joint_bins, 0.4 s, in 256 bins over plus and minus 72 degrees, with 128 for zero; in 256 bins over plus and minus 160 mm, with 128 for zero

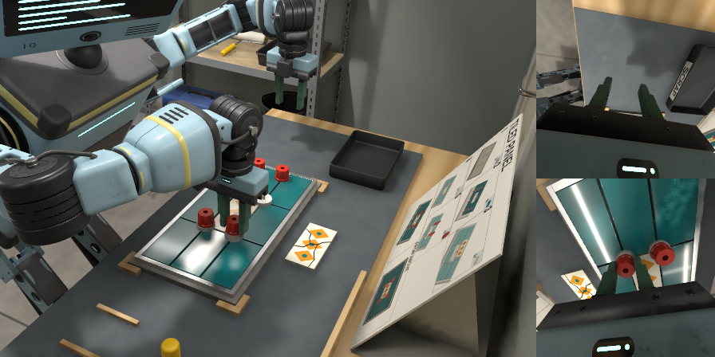R joints 137 22 -92 94 103 -92 -14, 510 -69 66, 0 0 -100, -100 7 0, 30. L joints 154 68 -100 115 -72 102 133, 433 347 122, 1 1 -100, 100 -8 1, 47. Torso joints 326. Base. Camera 874 -726 666, -35 76 -55, 90 44 4

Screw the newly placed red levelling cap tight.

132 128 123 128 132 132 218 1 128 128 128 128 128 128 128 108 127 128 128 128
